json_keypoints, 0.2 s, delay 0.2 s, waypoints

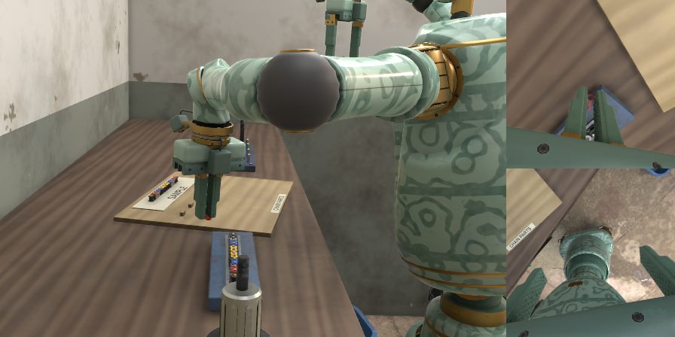R 394 -118 1172, 0 0 -100, 0 -100 0, 110. L 359 402 912, 7 -2 -100, -37 -93 -1, 9. Camera -229 1091 1205, 57 -79 -23, -81 -59 5
{"right": {"points": [394.5, -117.9, 1291.5, 394.2, -52.9, 1171.6, 394.3, -182.9, 1171.5]}, "left": {"points": [350.8, 403.5, 1032.0, 353.5, 388.0, 912.1, 364.4, 415.2, 912.4]}}

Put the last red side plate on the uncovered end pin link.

{"right": {"points": [394.3, -118.1, 1291.6, 394.8, -53.0, 1171.6, 393.4, -183.0, 1171.6]}, "left": {"points": [325.5, 407.8, 1032.1, 325.7, 392.2, 912.4, 339.5, 415.1, 912.4]}}
